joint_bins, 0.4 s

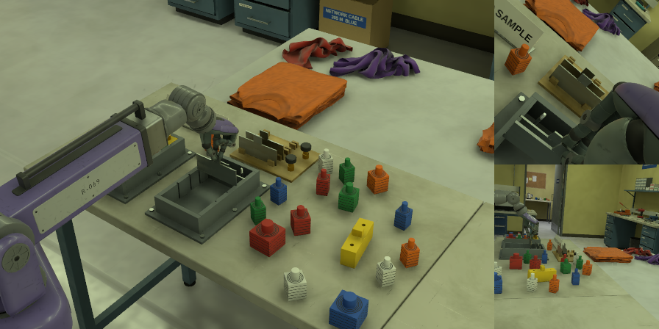R joints -20 94 36 3 -59 -4, 626 231 127, -3 0 -100, 92 40 -2, 0, tips 15 39 122, 23 53 121, 6 53 122, -8 28 64, -17 31 56. Torso joints 652. Base. Camera 2 -1077 1115, 39 72 -58, 87 -50 -3

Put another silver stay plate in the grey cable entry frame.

128 125 128 128 131 128 1 128 128 128 128 128 128 128 128 128 128 128 128 128 128 128 128 128 128 128
